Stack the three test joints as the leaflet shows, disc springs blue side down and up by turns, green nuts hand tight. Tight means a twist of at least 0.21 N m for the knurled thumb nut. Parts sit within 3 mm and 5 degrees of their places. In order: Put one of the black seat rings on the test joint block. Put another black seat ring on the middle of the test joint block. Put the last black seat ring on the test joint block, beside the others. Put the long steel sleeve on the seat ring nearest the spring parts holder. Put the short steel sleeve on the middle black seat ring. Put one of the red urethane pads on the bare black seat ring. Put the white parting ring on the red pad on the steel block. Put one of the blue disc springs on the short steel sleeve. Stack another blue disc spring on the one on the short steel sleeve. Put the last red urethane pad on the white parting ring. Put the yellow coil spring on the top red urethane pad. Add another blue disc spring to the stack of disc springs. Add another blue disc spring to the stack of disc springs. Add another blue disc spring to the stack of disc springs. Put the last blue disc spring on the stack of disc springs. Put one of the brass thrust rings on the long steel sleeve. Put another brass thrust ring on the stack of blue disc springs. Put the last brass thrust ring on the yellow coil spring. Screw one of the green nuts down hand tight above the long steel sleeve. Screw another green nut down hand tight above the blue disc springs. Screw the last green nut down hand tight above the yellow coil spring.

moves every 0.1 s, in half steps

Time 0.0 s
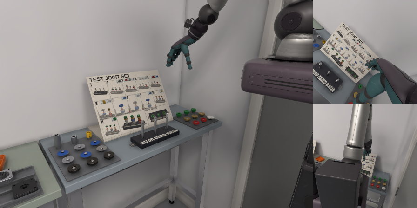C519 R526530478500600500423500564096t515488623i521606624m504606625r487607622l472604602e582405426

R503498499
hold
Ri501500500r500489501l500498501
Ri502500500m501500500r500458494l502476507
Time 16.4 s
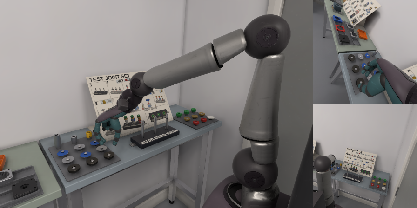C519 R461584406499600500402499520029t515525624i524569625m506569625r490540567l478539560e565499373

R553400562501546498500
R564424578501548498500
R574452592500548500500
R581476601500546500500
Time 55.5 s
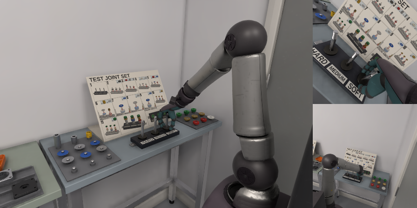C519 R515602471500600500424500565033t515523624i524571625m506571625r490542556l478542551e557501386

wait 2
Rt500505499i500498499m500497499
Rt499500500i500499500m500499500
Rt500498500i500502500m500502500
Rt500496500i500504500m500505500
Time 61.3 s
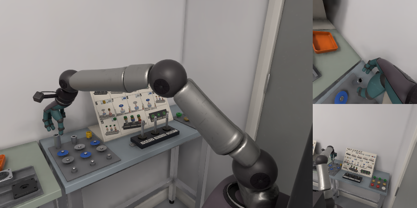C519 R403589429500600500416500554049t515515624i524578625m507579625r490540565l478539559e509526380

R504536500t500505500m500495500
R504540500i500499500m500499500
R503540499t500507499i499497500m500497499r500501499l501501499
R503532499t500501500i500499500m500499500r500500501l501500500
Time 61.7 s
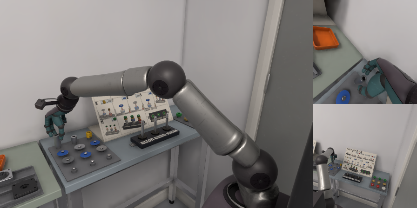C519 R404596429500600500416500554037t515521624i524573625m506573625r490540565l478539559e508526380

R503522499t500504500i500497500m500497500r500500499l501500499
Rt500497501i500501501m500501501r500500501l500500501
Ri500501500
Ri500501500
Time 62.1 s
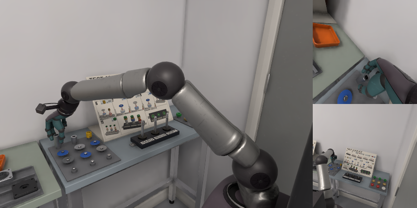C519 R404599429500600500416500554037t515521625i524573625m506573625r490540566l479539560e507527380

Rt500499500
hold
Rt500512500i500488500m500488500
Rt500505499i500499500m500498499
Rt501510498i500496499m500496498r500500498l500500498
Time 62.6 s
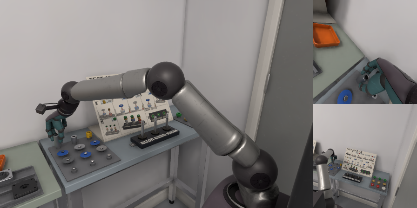C519 R404599429500600500416500554024t515528625i524566626m507566626r490540566l479539560e507527380

Rt500505500i500495500m500495500r499500500l500499500
Rt500502500i500496500m500496500r500500501
Rt500495501i500496501m500496501r500500501l500500501
Rt500502499i500499499m500500499
Rt500507498i499497499m500498499r500500498l501501499
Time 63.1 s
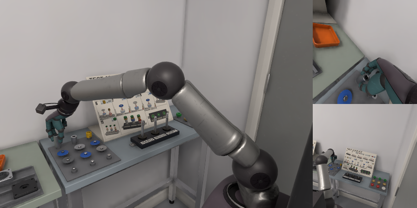C519 R404599429500600500416500554021t515528624i524563626m507563625r490540566l478539560e507527380

Rt501512497i499495498m500496498r500500497l501500497
Rr500500497l501500497
R502492501r500500497
R502482501i499494499m499496499r500500497l501500497
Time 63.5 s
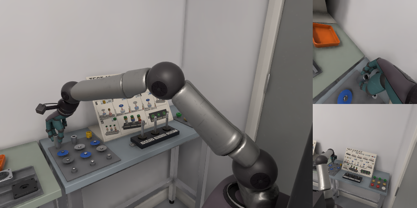C519 R404599429500600500416500554018t515531624i524563625m507563625r490540563l479539557e507527380

R503464502r500500497
R504442500i499494498m499495498r500500497l500500498
R512418503t501510498m500495498r500501497l500500498
R525394506500502500500
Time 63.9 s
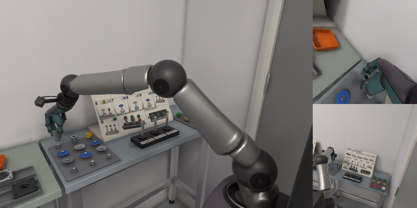C519 R404591429500600500416500554017t515531624i524563625m506562625r490540559l479539554e509525380

R547386511r500501498l500501498
R576392518500504500500
R604416523500506500500
R624442529500508500500t501511497r499501499l500501499
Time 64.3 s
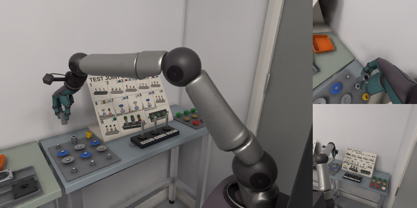C519 R414574432500600500417500556017t515531624i524563625m506562625r490541557l479540552e519516379

R636468529500508500500
R641484532500510500500e598444479
R642494533501510498500r500501499l500501499
R642498533499510497500
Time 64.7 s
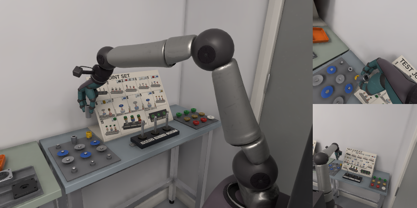C519 R435570436499600500420499560017t515531624i524563625m506562625r490542557l478541551e536506376

R642498533499508497500
R644498534500508500500
R643498532500508500500
R643502532500508500500
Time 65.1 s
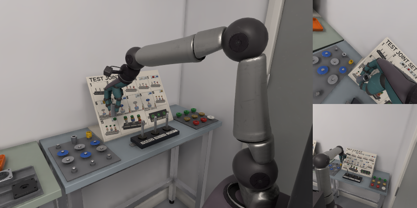C519 R461570442499600500423499564017t515531624i524563625m506562625r490543556l478542551e554500373

R636506532
R624512529
R598518522
R567524514
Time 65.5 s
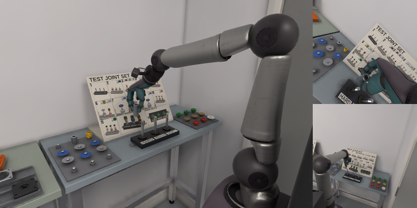C519 R483572447499600500425499566017t515531624i524563625m506562625r490543556l478542551e567498371

R538522507
R517514503
hold
hold
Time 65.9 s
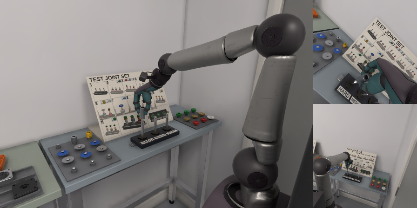C519 R487575448500600500425500566017t515531624i524563625m506562625r490543556l478542551e569498371

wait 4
R501498498
hold
hold
hold
R502500501
R503502499
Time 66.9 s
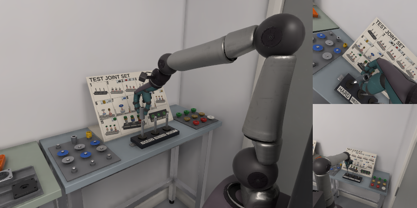C519 R487575448500600500425500566017t515531624i524563625m506562625r490543556l478542551e569498371

R504506500
R504508500
R503510499
R503510499
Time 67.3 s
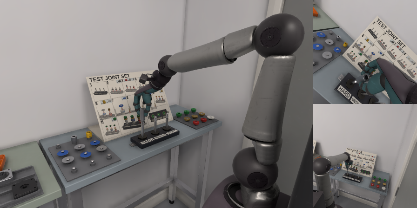C519 R487576448500600500425500566017t515531624i524563625m506562625r490543556l478542551e569498371

R501510498
R503510499
R500510500
hold
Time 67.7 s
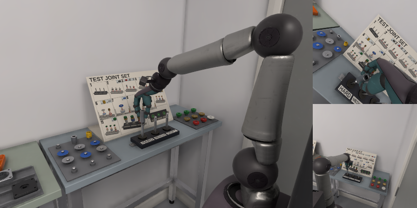C519 R487578448500600500425500566017t515531624i524563625m506562625r490543556l478542551e568498371

hold
R503500499
hold
hold
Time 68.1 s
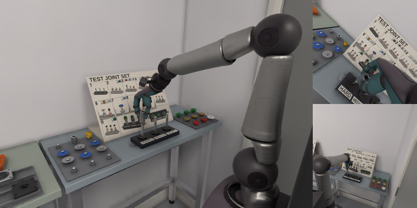C519 R487579448500600500425500566017t515531624i524563625m506562625r490543556l478542551e568498371

hold
R503508499
R503522499
R503542499
R502554501
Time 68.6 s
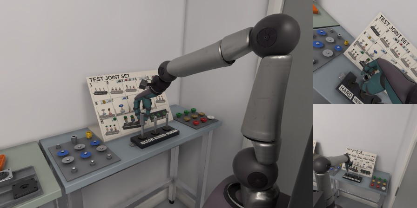C519 R487581448500600500425500566017t515531624i524563625m506562625r490543556l478542551e566499372

R502562501
R502562501
R503554499
R503540499
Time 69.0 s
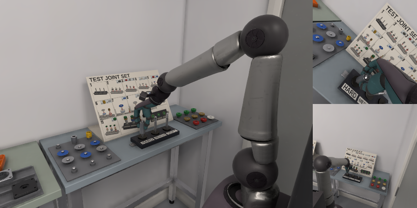C519 R487593448500600500425500566017t515531624i524563625m506562625r490543556l478542551e561499374

R503522499
hold
hold
hold
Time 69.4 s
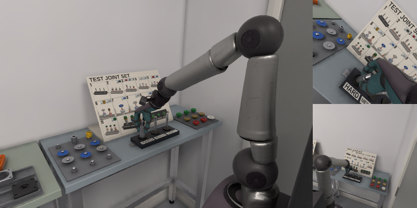C519 R487596448500600500425500566017t515531624i524563625m506562625r490543556l478542551e560499374

Rt500509497i500496499m500497499
Rt500503500i500499500m500499500
Rt500499500i500501500m500501500
Rt500497500i500503500m500503500
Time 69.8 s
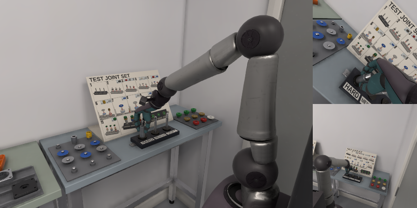C519 R487596448500600500425500566020t515529625i524564625m506564625r490543556l478542551e560499374

Rt500495500i500505500m500505500
Rt500491500i500509500m500509500r500500503l501498504
Ri500506500m500507500r500499504l500499503
Rt500496500r500498507l501498506
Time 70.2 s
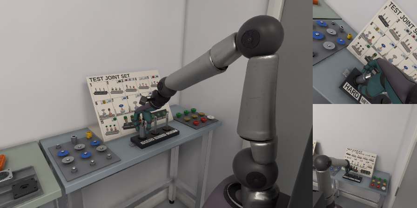C519 R487596448500600500425500566036t515521624i524572625m506572625r490542559l478541554e560499374

Rr500499504l500499503
Rr500500504l500500503
Rr500500502l500500502
Rr500500502
R500496500r500500502
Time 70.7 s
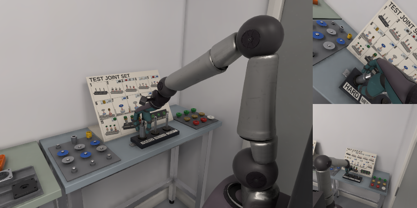C519 R487596448500600500425500566037t515521624i524572625m506573625r490541564l478540558e560499374

R501484498l501500501
R503468499r500499501
R503442499
R497420501l500500501
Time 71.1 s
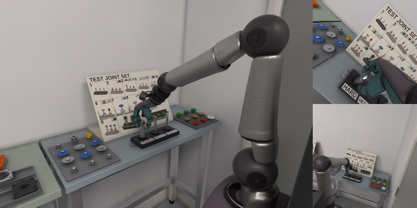C519 R487589448500600500425500566037t515521625i524572625m506573625r490540566l479540559e562499373

R476410497
R449412494500498500500
R417434490
R391460485500496500500
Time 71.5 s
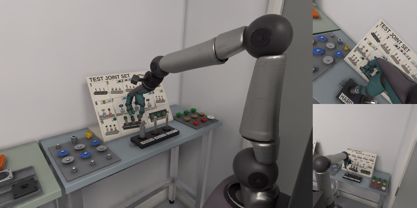C519 R478576447500600500424500566037t515521625i524572625m506573625r490540566l479539560e563499372

R376482483500494500500
R370492481500494500500e403518512
R371496483500494500500e399524510
R370498481499494502500
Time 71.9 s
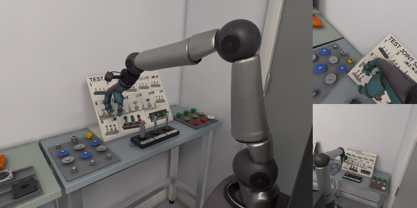C519 R456575444501600500422500563037t515521625i524572625m506573625r490540566l479539560e548501375

R371500483499494502500
R371502483501494503500
R374510482502494501500
R377520481502494501500
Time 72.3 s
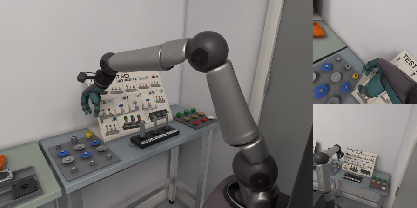C519 R433576441501600500420500560037t515521625i524572625m506573625r490540566l479539560e531508377

R386544482500494500500
R401566487499496502500
R432582492
R460584496
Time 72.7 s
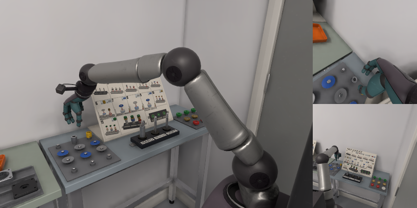C519 R417587439501600500419501558037t515521625i524572625m506573625r490540566l479539560e517518380

R485570498
R497554498
R501530498
hold
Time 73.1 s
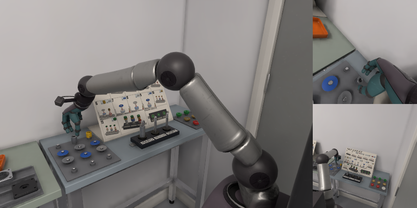C519 R416596439500600500419500558037t515521625i524572625m506573625r490540566l479539560e513521381

hold
hold
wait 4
R502510501
R504522500
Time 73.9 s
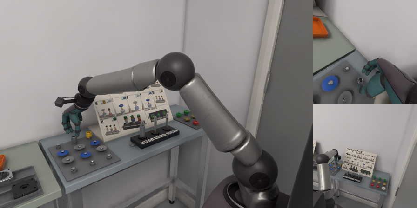C519 R416597439500600500419500558037t515521625i524572625m506573625r490540566l479539560e513521381

R504534500
R504532500
R503522499
hold
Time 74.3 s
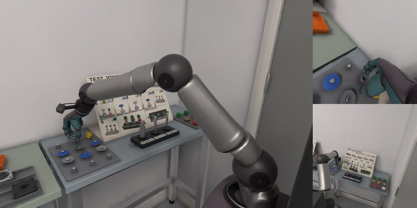C519 R416602439500600500419500558037t515521625i524572625m506573625r490540566l479539560e512522381

hold
R502498501
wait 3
Rt500507500i500494500m500495500
Rt500512500i500488500m500489500
Rt500508500i500492500m500492500
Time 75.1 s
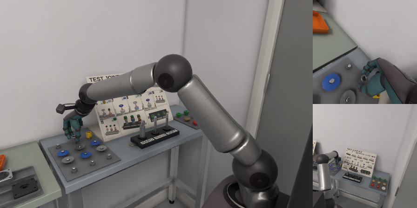C519 R416602439500600500419500558026t515527625i524567625m506568625r490540566l479539560e512522381

Rt501505499i499498500m500498500l500500499
Rt501509498i499497499m500497499r500500497l500500498
Rt501512496i499495498m500496498l501500497
Rt501510497r500500497
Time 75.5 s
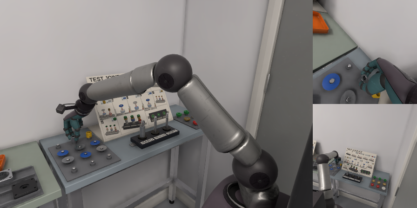C519 R416602439500600500419500558018t515531624i524564625m506564625r490540564l479540558e512522381

R502490501t501510497i499494498m500495498r500500497l501501498
R502478501r500500497l500500498
R503460502r500500497l500500498
R503442502t500507498i500496499m500497499r500500497l500500498
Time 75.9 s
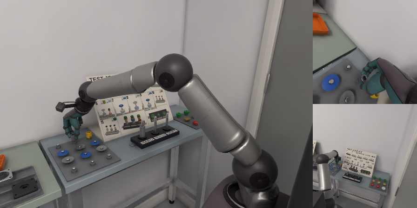C519 R416600439500600500419500558017t515531624i523563625m506564625r490540560l479540555e513522381

R512418503l500501498
R523400505t500508498m500496499r500501498l500501498
R547392511500502500500t501509498l500501498
R572400517500504500500r500501498l500501498
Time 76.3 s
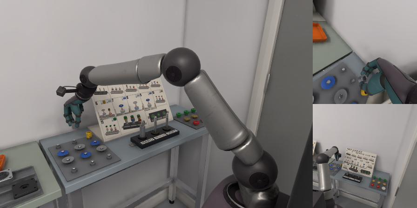C519 R419585440500600500419500558017t514531624i524563625m507564625r490540558l478541552e518517381

R597420523500506500500r500501499
R615444528500506500500i499495499m499495498e581448485
R626468530500506500500r499502499e583452484
R630484530500506500500
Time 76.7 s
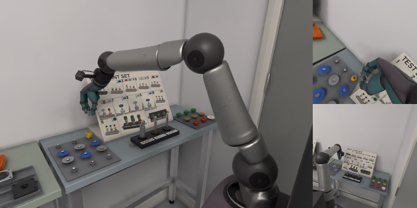C519 R436574444500600500421500561017t514532624i524563625m506564625r490542556l478542551e531508378

R632494531500506500500t502510497m500495498
R633498532500506500500
R633498532500508500500
R633498532498508499500i499494498
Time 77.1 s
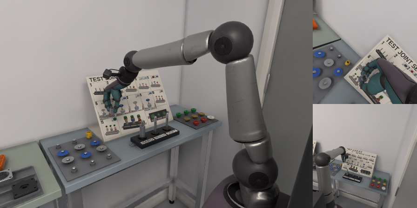C519 R456573449499600500423499564017t515532624i524563625m506564625r490543556l478542551e547502376

R632498531499506497500
R632500531499506497500
R632502531
R630504530500504500500
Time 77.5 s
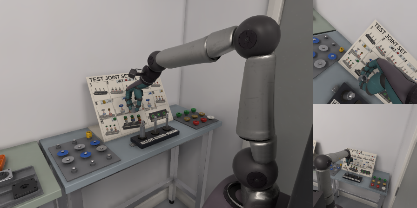C519 R481573455500600500426500567017t515532624i524563625m506564625r490543556l478542551e560499374

R618508527
R601514524500502500500
R570520516
R545524512
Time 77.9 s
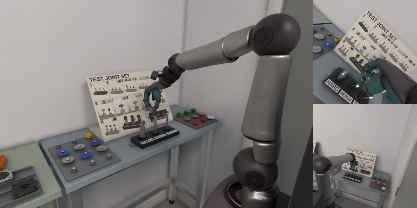C519 R499575459499600500427500568017t515532624i524563625m506564625r490543556l478542551e568498372

R521518504
R509510501
hold
hold
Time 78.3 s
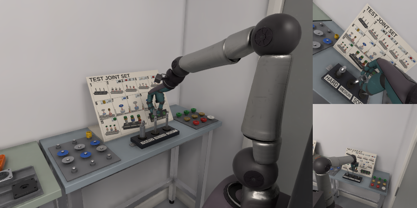C519 R501578460500600500427500568017t515532624i524563625m506564625r490543556l478542551e568498372

hold
R503502499
R503504499
R503508499
R501510498
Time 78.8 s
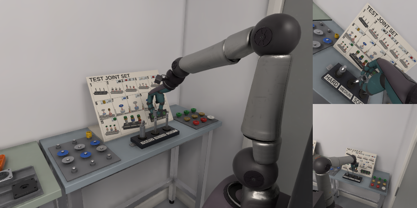C519 R501579460500600500427500568017t515532624i524563625m506564625r490543556l478542551e568498372

R501512498
R501510498
R503510499
R502510501
